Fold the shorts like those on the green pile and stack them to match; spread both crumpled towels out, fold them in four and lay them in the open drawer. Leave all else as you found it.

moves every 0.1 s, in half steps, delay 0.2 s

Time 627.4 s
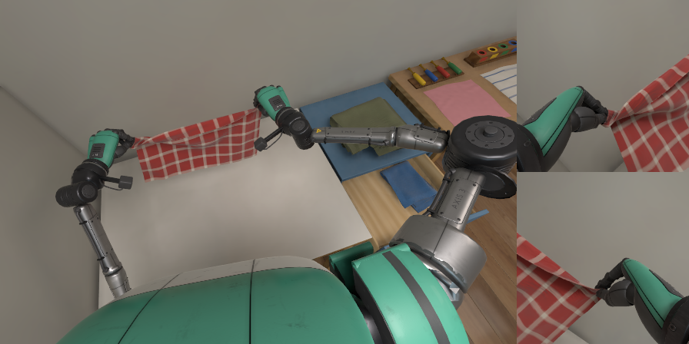C559 R488634394466571562466430562000t515543624i522550626m508551625r487547622l472549609e588594315 L395635362501577564502564423000t515452624i522448626m505451626r488453622l472451609e411666249

R497512508 L501510510493468500500e507498512
R497512508 L500510512493468500500e506496516
R496516509 L500514512492468497500e504494519
R495518511 L498516513492468495500e503490524
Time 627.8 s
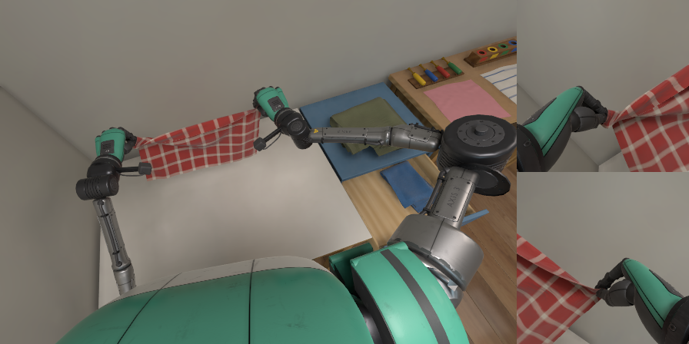C559 R488637396466571562466429562000t515543624i522550626m508551625r487547622l472549609e586595316 L395637364486580558519560422000t515452624i522447626m505451626r488453622l472451609e412665250

R496518509 L498518513492466495500e501486527
R496518509 L498518513490466493500e499482531
R496518509 L498518513490466493500e497480534
R498520511 L498518513490468493500e496476536
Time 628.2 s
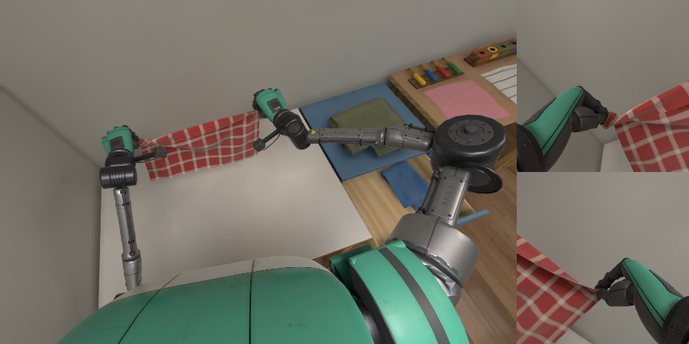C559 R487641398466571562466429562000t515543624i522550626m508551625r487547622l472549609e584597318 L394641367476584549539554426000t515452624i522447626m505451626r488453622l472451609e413663255

R496520509 L497518515490468493500i496528486e497474537
R495518511 L497516515490468493500e498470539
R495518511 L498518513492466495500e498468539
R499520509 L498518511493466493500e498468539
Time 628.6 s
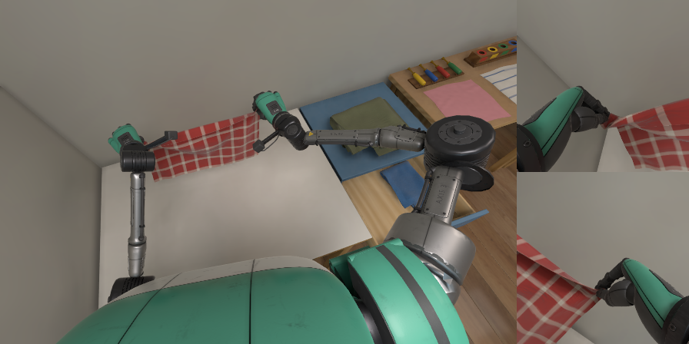C559 R486645400466571562466429562000t515543624i522550626m508551625r487547622l472549609e582599319 L393645369470588536559547434000t515452624i522446627m505452626r488453622l472451609e412658263

R500522500e495506504 L501520503492468490500e500470533
R504524491e499508502 L503524495493470488500e501476527
R504526486e503510499 L505526489494470487500e503478521
R505528484e504514498 L506528487494468487500e512482522
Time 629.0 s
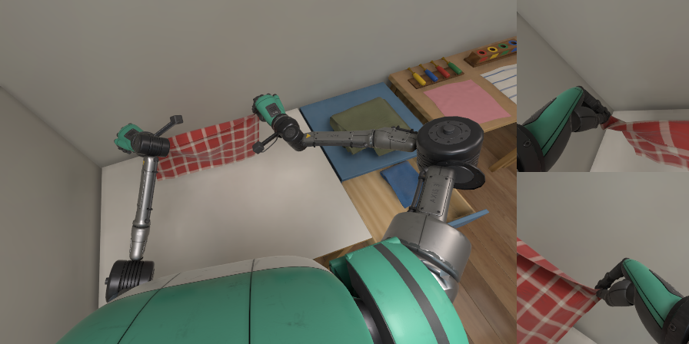C559 R485649402466571562466429562000t515543624i522550626m508551625r487547622l472549609e580600321 L393650371468592522576539448000t515452624i522446627m505452626r488453622l472451609e412652270

R506524487e504510498 L505524489494468487500t506461476
R506528487 L504526491494470487500
R503528488 L504526491494468487500
R505528484 L503528488494468487500
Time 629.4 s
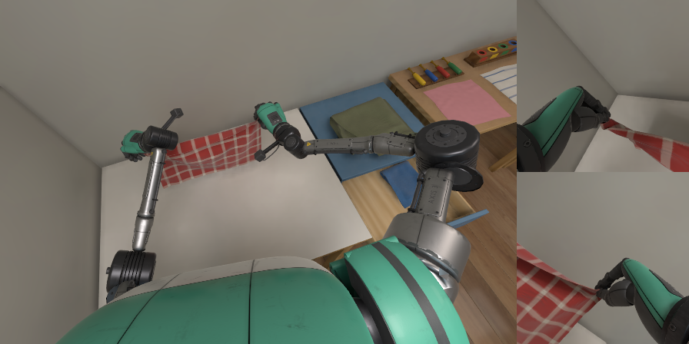C559 R486655399467571562466429562000t515543624i522550626m508551625r487547622l472549609e580603320 L394655368473595512589530466000t515451624i522446627m505452626r488453622l472451609e415648275

R508532474 L506534476496470488500
R512540463497498501500 L510540463499470487500
R514544457 L513544458500470488500
R515544455498500499500e510514492 L514544457500470488500
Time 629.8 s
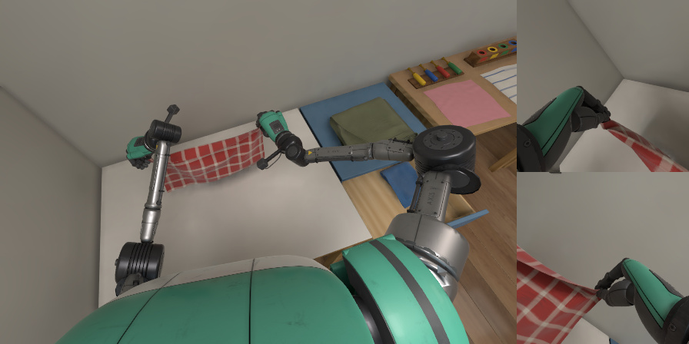C559 R488662396467571562466429562000t515543624i522550626m508551625r487547622l472549609e581606320 L395662365480598503597520487000t517450624i523444627m504452626r488453622l472451609e420646278

R514544457e506512494 L514544457500470488500
R513544458498500499500e506514494 L513544458500470488500e526522486
R516546458497500498500e507516493 L512544460500470488500e547524487
R515540459 L512542460499470490500e555522489
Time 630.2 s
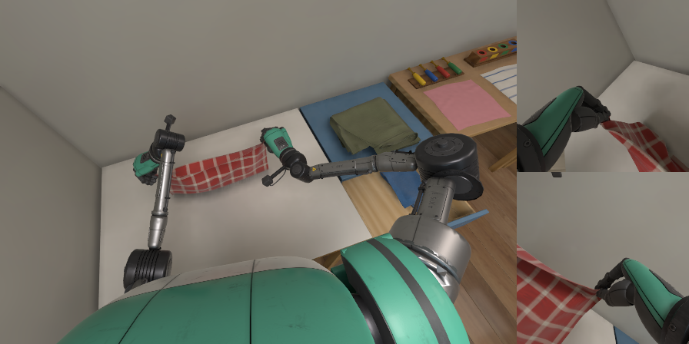C559 R491671386467572561466430563000t515543624i522550626m508551625r487547622l472549609e583609318 L398672355489599500599511509000t516449623i523444627m505453625r488453622l472451609e423651275

R509526475 L508526474499482494500e538512494
L502508489499494497500
L498500499
hold
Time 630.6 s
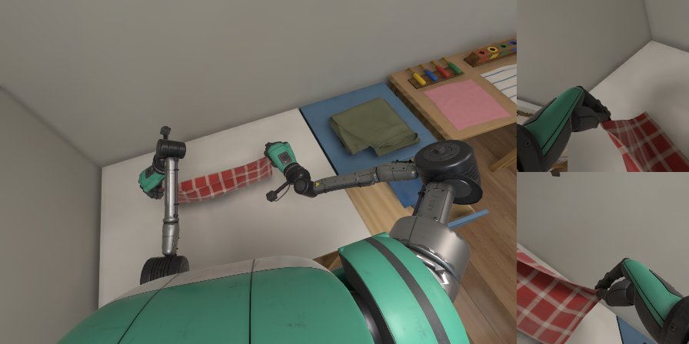C559 R493680379467573560465431564000t515544624i522550626m508551625r487547622l472549609e585613316 L401680348496600499596504528000t515448623i523445627m504452626r488453622l472451609e432655273

hold
hold
hold
hold
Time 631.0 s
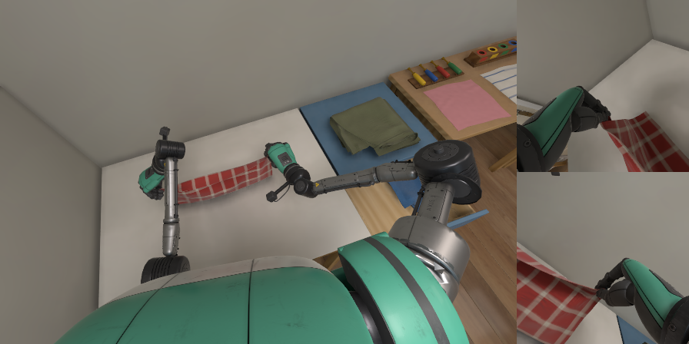C559 R493680379467573560465432564000t515544624i522550626m508551625r487547622l472549609e584613317 L401680348497600499596503528000t515448623i523445627m504452626r488453622l472451609e432655272

hold
hold
hold
hold
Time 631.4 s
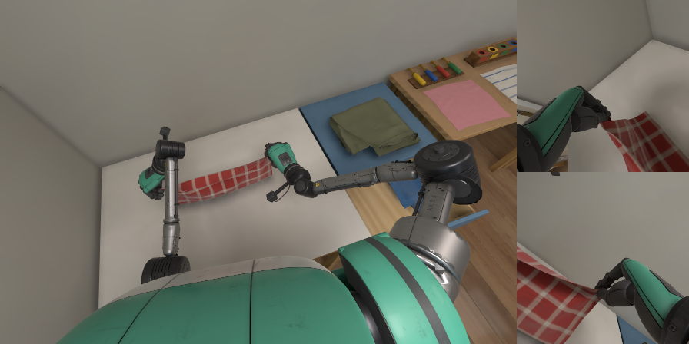C559 R493680379467573560465432564000t515544624i522550626m508551625r487547622l472549609e584613316 L401680348497600499596503528000t515448623i523445627m504452626r488453622l472451609e432655273

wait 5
R509516479498500499500 L504516479506492494500
R515534459e515524484 L510534459513484487500
R517540452496500499500e517528482 L513542447515480484500
R517540452 L513540447515480484500
R517540452497498498500 L511542447514480485500e507538445
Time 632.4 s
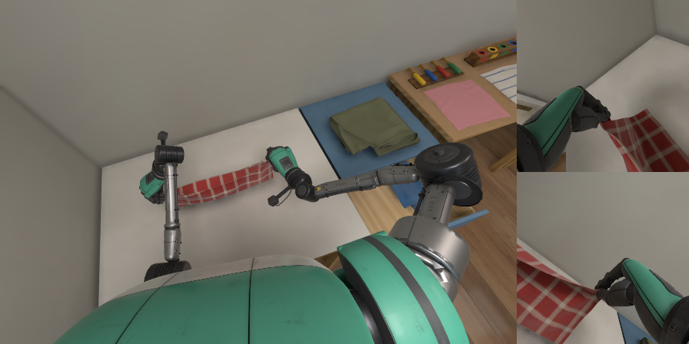C559 R495683375468574560465432565000t515544624i522550626m508551625r487547622l472549609e586615315 L402684344501600504594497533000t515448623i523445627m505451626r488453622l472451609e434659268

R516540453 L510542452516480487500e495534439
R515540455497500498500 L511542450516482487500m501514492e490530436
R516540453e509526482 L512540448515482484500e489528433
R520538448497500498500 L515538445513480487500e487524432
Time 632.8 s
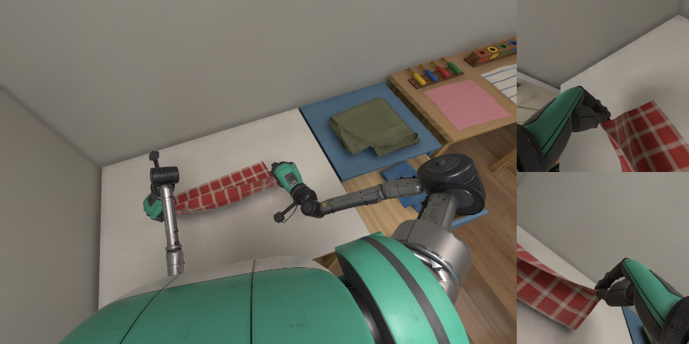C559 R499692365468575558464434566000t515544624i522550626m508551625r487547622l472549609e588619312 L405693333511598517587482545000t514448623i523445627m504451626r488453622l472451609e436667256

R520536444495500497500 L516536443511478490500t507465478e488522430
R519532446494500498500 L518534443511478490500e506518432
R519534446492500497500 L517536442511478490500e525516433
R519532446493500496500e513520480 L517536442511478490500e527512429
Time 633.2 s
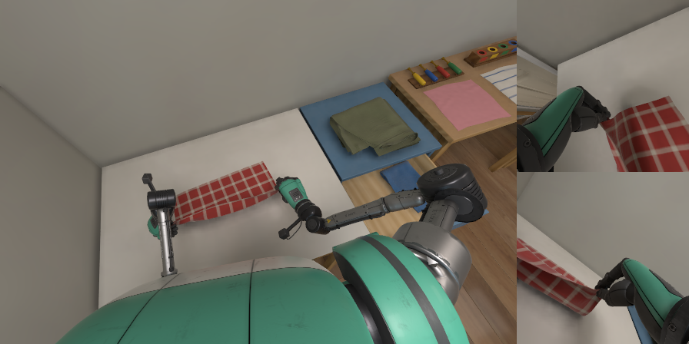C559 R502700354470577556463437568000t515544624i522550626m508551625r487547622l472549609e590623309 L408701322517594529578469555000t513447622i522446627m503451626r488453622l472451609e433673241

R518532447495500497500e513522477 L516532446510480492500e511506433
R512520467 L510518466506488494500e498502456
R503506488 L503506488
R500502500498498499500
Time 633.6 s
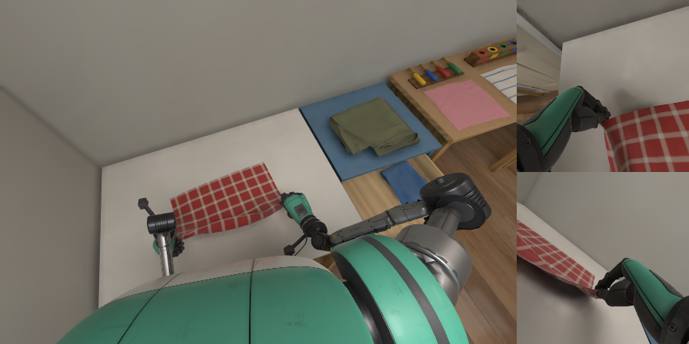C559 R506708342472581552462441571000t515544624i522550626m508551625r487547622l472549609e592627305 L412708310518590540566459563000t513447622i522446627m503451626r488453622l472451609e437675226

R499500502
hold
hold
hold
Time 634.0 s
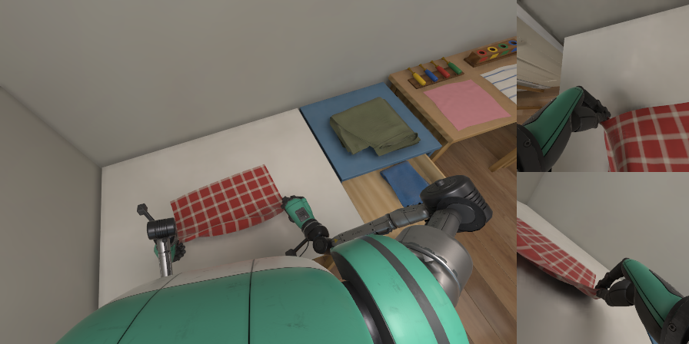C559 R507709341472581551461441571000t515544624i522550626m508551625r487547622l472549609e592627305 L412709309518590541564458564000t513447622i522446627m503451626r488453622l472451609e437675224

hold
hold
R504512486 L504512486e492500480
R511526469498500499500 L510524471e481500459
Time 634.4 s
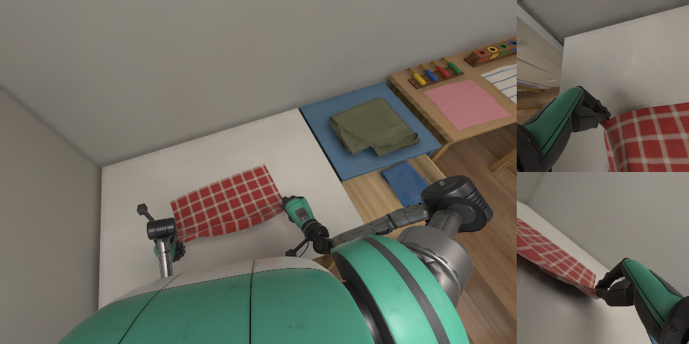C559 R507709340472581551461441571000t515544624i522550626m508551625r487547622l472549609e592627305 L412709309518590541564458564000t513447622i522446627m503451626r488453622l472451609e437675224

R514532461 L512528463e475498450
R511528464498500499500 L513528466e475496455
R508524477 L507526483e477496473
R505524489497500498500 L500526500e480498494
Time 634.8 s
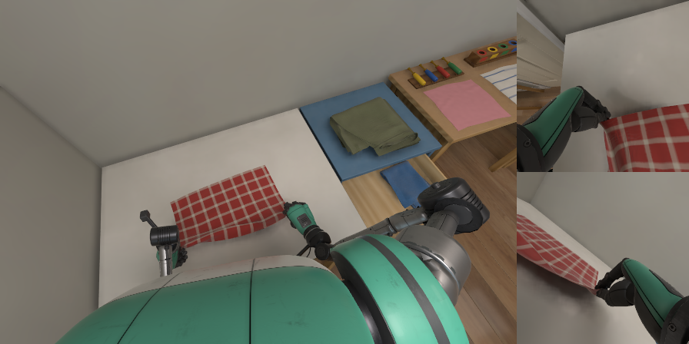C559 R508713335472581551461442571000t515544624i522550626m508551625r487547622l472549609e592630304 L414713304518590541564458564000t513447622i522446627m503451626r488453622l472451609e433675218

R502522494 L495524511e481498504
R502520494 L495522511e481498507
R502512497498500499500 L498512506
L499504502
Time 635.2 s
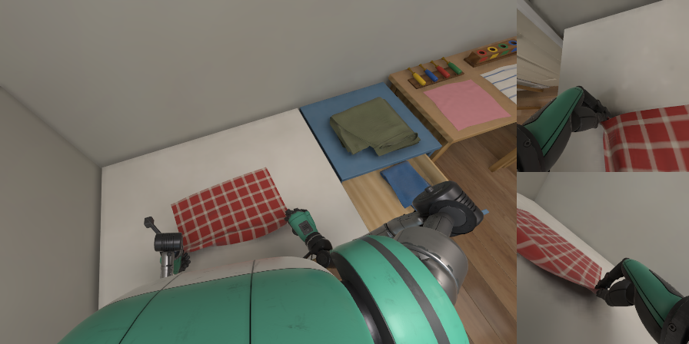C559 R510719332473582550460443572000t515544624i522550626m508552625r487547622l472549609e590632304 L414719303518590540564458564000t513447622i522446627m503451626r488453622l472451609e429675215

R500498500
hold
hold
Rt506537478i496477488m497488494r500501500l500502500 Lt507468481i496526488m502512493r500499500l500499500
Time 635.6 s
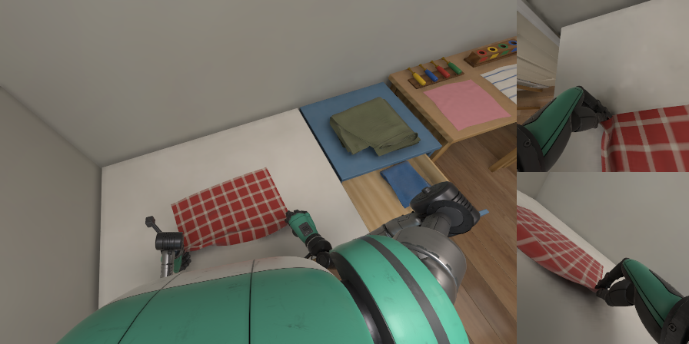C559 R510720331473583549460444573000t515544624i522550626m508552625r487547622l472549609e589633304 L414721303518590541564458564000t513447622i522446627m503451626r488453622l472451609e427674216

Rt503518490i498492496m497498497r500509501l498508501 Lt504489493i498511495m501499497r499491501l497491502
Rt501490499i500512500m498515500r499518501l498519501 Lt502518501i499490499m501483499r499478501l499478501
Rt502474501i500521501m499520501r499524501l500524500 Lt502533503i499482500m501475499r500474501l501479500
Rt503472501i499524499m499518500r501516500l501516499 Lt502538504i500480499m500477501r501483499l502485499
Rt501481501i499516499m499512500r501509499l501509499 Lt500528501i499486498m500486499r501491499l501492499
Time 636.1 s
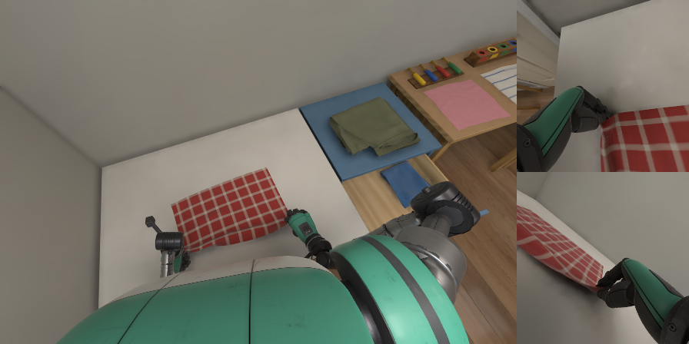C559 R510720331473583549460444573000t513543623i522553626m505555625r487556622l470557610e590633304 L414721303518590540564458564000t514445620i523443627m503446625r487443622l470441611e427674216

Rt500494500i499506499r501506499l501505499 Lt499510500i499495499m500496500l501494499
Rm500502500r500504499 Lt499501500m500501500
Rt499501500
Li500501500m500501500
